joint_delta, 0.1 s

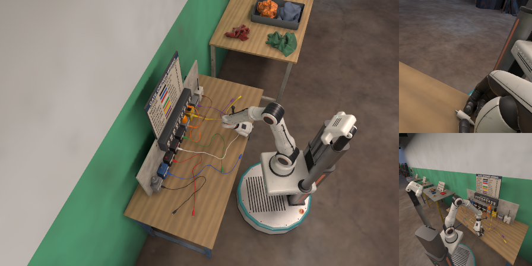R joints 38 21 123 -54 76 168, 269 -355 -1, -1 -42 -91, -96 27 -12, 1, tips 24 50 155, 26 82 156, 9 61 106, -14 57 94, -30 56 85. Torso joints 466. Base. Camera 560 721 1819, 2 -50 -87, -100 5 -5

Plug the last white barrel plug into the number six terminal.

R501502501501494504499t501505496i500497497m500500495r500500496l501500496 B500500500
